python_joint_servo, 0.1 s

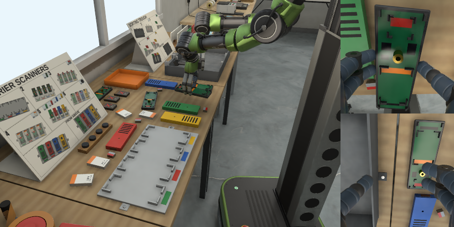R joints 10 -11 98 -40 -86 -90, 374 -347 106, 1 0 -100, 12 99 0, 65, tips 0 -42 145, 12 41 146, -12 41 146. L joints -38 19 57 42 -70 91, 428 -143 69, 0 1 -100, -40 -92 -1, 53, tips 0 35 145, 12 -35 147, -12 -35 147. Torso joints 816. Base. Camera 484 999 623, 3 -86 -52, -100 -3 0
right.servo_j([0.166, -0.189, 1.717, -0.702, -1.504, -1.578])
right.gripper.move(0.065)
right.move_thumb(0.000, -0.042, 0.145)
right.move_index(0.012, 0.041, 0.146)
right.move_middle(-0.012, 0.041, 0.146)
left.servo_j([-0.662, 0.328, 0.986, 0.727, -1.214, 1.592])
left.gripper.move(0.053)
left.move_thumb(0.000, 0.035, 0.145)
left.move_index(0.012, -0.035, 0.147)
left.move_middle(-0.012, -0.035, 0.147)
torso.move(0.816)
base.move(0.000, 0.000, 0.000)

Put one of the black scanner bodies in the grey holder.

right.servo_j([0.156, -0.187, 1.716, -0.705, -1.511, -1.571])
right.gripper.move(0.066)
right.move_index(0.012, 0.040, 0.147)
right.move_middle(-0.012, 0.040, 0.147)
left.servo_j([-0.655, 0.326, 0.989, 0.730, -1.219, 1.587])
left.gripper.move(0.038)
left.move_thumb(0.000, 0.026, 0.144)
left.move_index(0.012, -0.028, 0.146)
left.move_middle(-0.012, -0.028, 0.146)
base.move(0.020, 0.028, -0.032)
